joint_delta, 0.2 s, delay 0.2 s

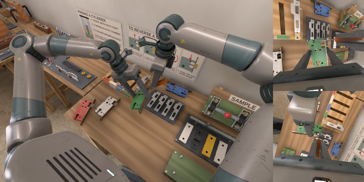R joints 123 20 -95 98 -58 87 -12, 530 -11 1067, 1 9 -100, 100 -1 1, 15. L joints 113 42 -95 121 -63 60 77, 485 43 998, 0 -51 -86, 0 -86 51, 69. Torso joints 559. Base. Camera 105 -95 1537, 58 24 -78, 38 -93 -1

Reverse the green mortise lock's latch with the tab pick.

R504504504519506498513486 L501502501500500499500490 B500500500
